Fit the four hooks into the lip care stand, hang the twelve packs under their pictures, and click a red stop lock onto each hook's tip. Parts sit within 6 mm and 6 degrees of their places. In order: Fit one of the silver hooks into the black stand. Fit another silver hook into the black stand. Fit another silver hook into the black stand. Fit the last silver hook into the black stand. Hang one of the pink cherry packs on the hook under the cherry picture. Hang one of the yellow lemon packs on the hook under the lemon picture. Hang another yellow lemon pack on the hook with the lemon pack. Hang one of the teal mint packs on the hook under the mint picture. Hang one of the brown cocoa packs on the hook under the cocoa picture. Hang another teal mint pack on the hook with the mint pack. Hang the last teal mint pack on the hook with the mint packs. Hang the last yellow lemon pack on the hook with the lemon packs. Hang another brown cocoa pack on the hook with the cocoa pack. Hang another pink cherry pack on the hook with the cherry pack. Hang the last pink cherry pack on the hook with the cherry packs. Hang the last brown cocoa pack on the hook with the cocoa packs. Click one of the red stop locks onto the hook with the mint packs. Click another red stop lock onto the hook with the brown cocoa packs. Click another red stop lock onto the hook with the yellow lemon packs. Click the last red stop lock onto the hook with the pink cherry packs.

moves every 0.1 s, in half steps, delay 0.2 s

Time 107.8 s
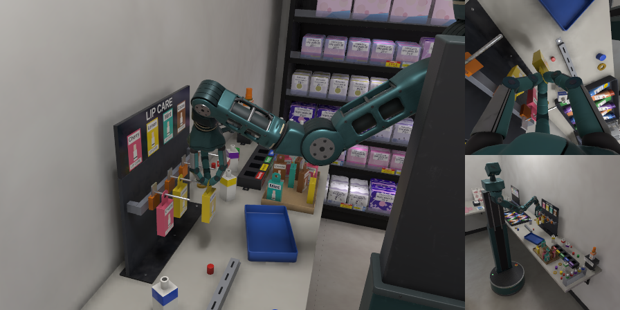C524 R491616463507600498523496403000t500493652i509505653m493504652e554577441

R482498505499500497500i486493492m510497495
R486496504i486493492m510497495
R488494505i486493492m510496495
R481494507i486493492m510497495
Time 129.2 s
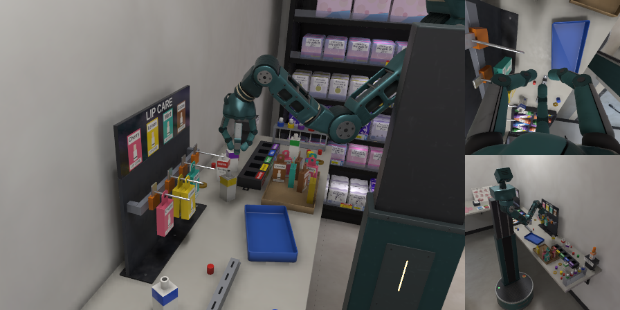C524 R512607500499600499583500444023t500480652i517510652m483510653e580585495

R560512596501540498500
R558514598501538498500
R555516599501538498500
R551518598503538499500
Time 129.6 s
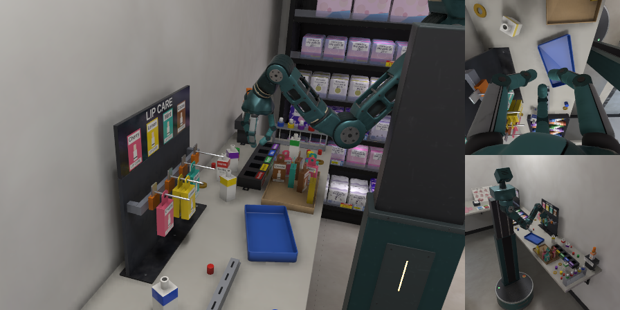C524 R528609522500600498561499421023t500480652i517510652m483510653e590593505

R549520599503540499500
R549522599501538498500
R549524599501538498500
R545526598503538499500
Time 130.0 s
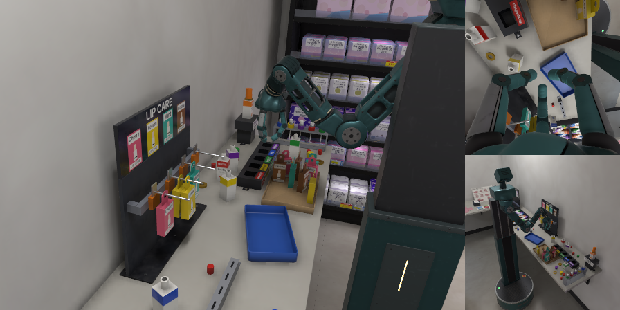C524 R537613540500600499539499408023t500480652i517510652m483510653e594595511

R544530595503538499500
R542534593503536499500
R538538585502534501500
R534540573502530501500
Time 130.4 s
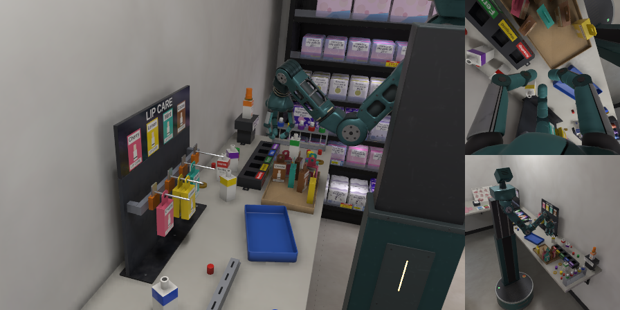C524 R548620563501600499509499400023t500480652i517510652m483510653e600596521

R528544559502524501500
R522546544502518501500
R511548524502510501500
R504548508502504501500
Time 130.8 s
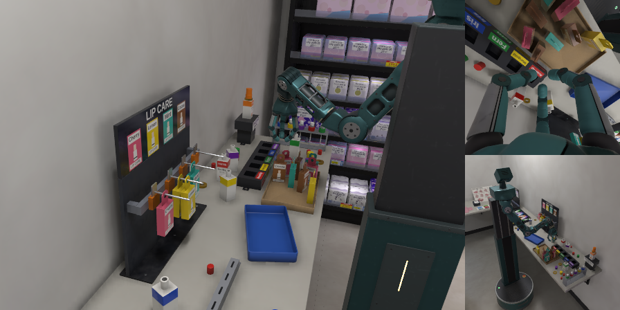C524 R554628576500600499491499400023t500480652i517510652m483510653e602596525

R500540500
R501526498
R500512500
R500504500
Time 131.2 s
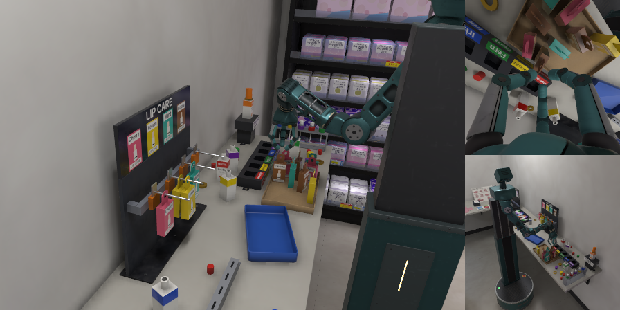C524 R555638578500600500488500401023t500480652i517510652m483510653e605598524

hold
hold
hold
R499514502
R499528502
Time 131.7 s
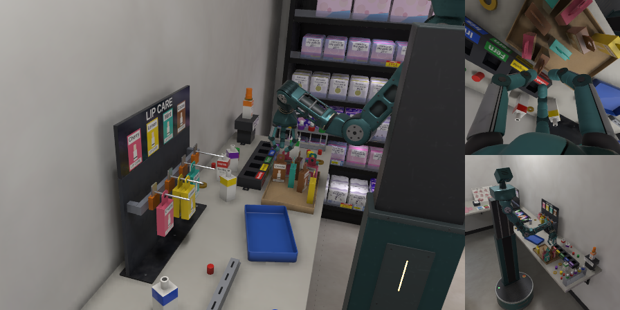C524 R555638578500600500488500401023t500480652i517510652m483510653e605598524

R501532503
R500528500
R500520500
R500510500
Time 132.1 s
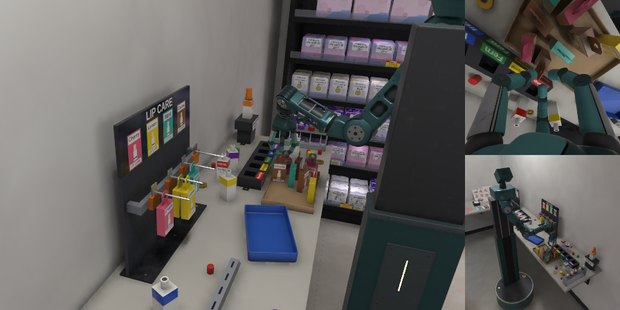C524 R555644578500600500488500401023t500480652i517510652m483510653e606599524

hold
hold
Rt500502500i498499500m503498500
Rt500505500i496498500m505497500
hold
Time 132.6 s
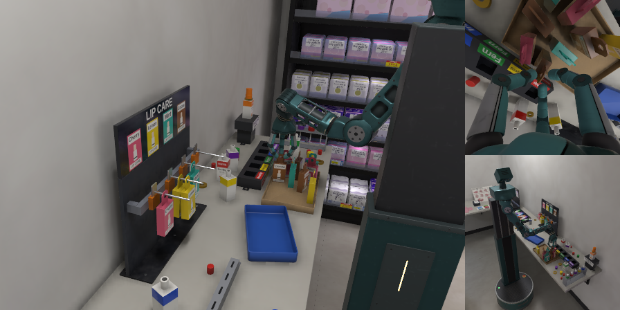C524 R555646578500600500488500401023t500480652i517510652m483510653e606599524

Rt500505500i496498500m505497500
Rt500505500i496498500m505497500
Rt500505500i496498500m505497500
Rt500505500i496498500m505497499
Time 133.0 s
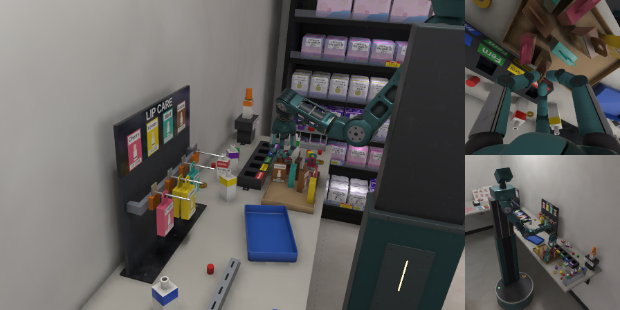C524 R555646578500600500488500401012t500486652i513508652m489507653e606599524

Rt500501500i496498500m501499499
Ri499499500m502499499
Rt500505497i496498497m506496496
R500502500t500509496i492496495m510494495
Rt500510495i491494494m511493494
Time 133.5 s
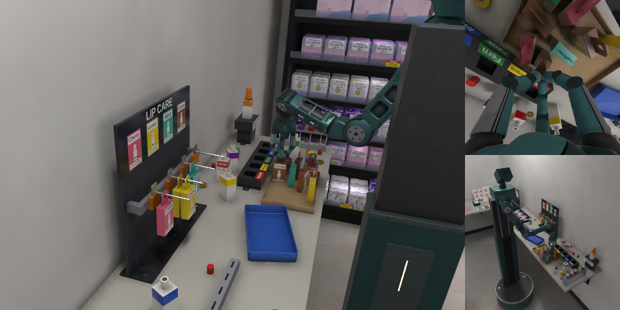C524 R555646578500600500488500401005t500489653i510505653m492505653e606599524

Rt500510495i492495495m509494494
hold
Rt500509495i493495496m508494495
Ri493495496m508494495
hold
R500498500
R500492500i494495496m508494495
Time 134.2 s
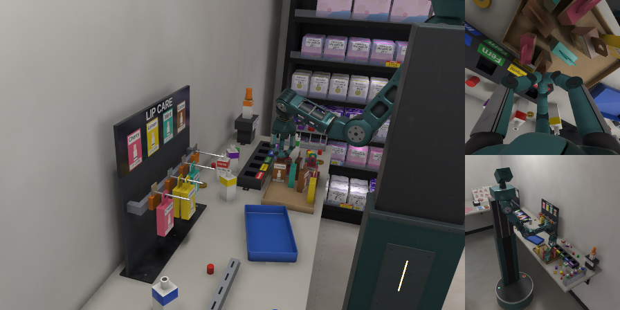C524 R555646578500600500488500401000t500490652i507504651m494503652e606599524

R500482500i494495496m508494495
R500470500i494495496m508493495
R500456500i494495496m508493495
R500440500i494495496m508493495
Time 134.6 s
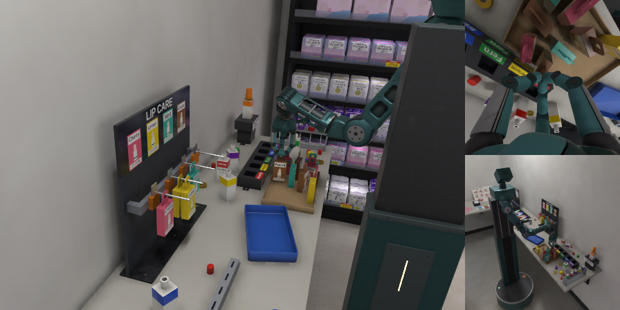C524 R555643578500600500488500401001t500490652i507504651m494503652e606599524

R500426500t500510495i494495496m507493495
R500414500i494494496m507493495
R499410497501498498500i494494496m507493495
R493418487501492498500i495494496m507493495
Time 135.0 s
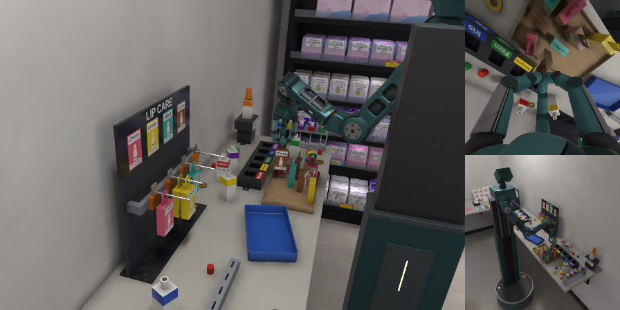C524 R555630578500600500488500401001t500490652i507504651m494503652e604597525

R489430476498484499500i495494496m507492495
R483442461498478499500i495494496m507492495
R478450451500472500500i495494496m507492495
R474462442500466500500i495494496m507492495
